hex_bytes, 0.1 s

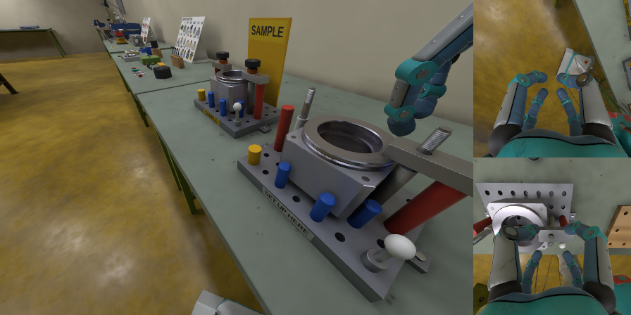R 175 64 112, 0 100 0, -16 0 -99, 55, tips 0 -34 123, 33 0 123, 0 35 123, -34 0 123. L -349 -77 278, 0 100 0, 72 0 70, 24, tips 0 19 123, 19 0 123, 0 -19 123, -19 0 124. Base. Camera 1032, 0 66 75, 100 0 0

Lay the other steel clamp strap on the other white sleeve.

8E981B7B68027FF8568DF800800800800800800800800800800800800800800800800800800CDC800800800800800800800800800800800800800800800
